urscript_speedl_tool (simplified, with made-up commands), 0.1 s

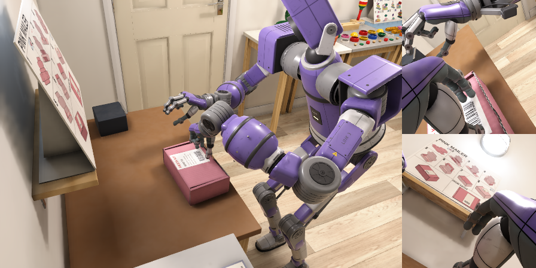R -89 603 928, -77 46 -44, -40 -89 -23, 52, tips 15 13 124, 24 80 126, 6 81 125, -10 40 66. L 23 645 795, 0 100 0, 42 0 -91, 44, tips 16 -18 124, 24 -76 125, 6 -78 127, -10 -41 66. Base. Camera 1538, 1 59 81, 100 -2 0

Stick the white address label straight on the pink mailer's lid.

right: speedl(in_tool([0.000, 0.000, 0.000, 0.00, 0.00, 0.00]), a=5)
right: rq_move(117)
right: set_thumb([0.000, 0.000, 0.000])
right: set_index([0.000, 0.000, 0.000])
right: set_middle([0.000, 0.000, 0.000])
right: set_ring([0.000, 0.000, 0.000])
left: speedl(in_tool([-0.017, 0.185, -0.045, 0.13, -0.05, -0.21]), a=5)
left: rq_move(139)
left: set_thumb([0.000, 0.000, 0.000])
left: set_index([0.000, 0.000, 0.000])
left: set_middle([0.000, 0.000, 0.000])
left: set_ring([0.000, 0.000, 0.000])
set_base([0.000, 0.000, 0.00])
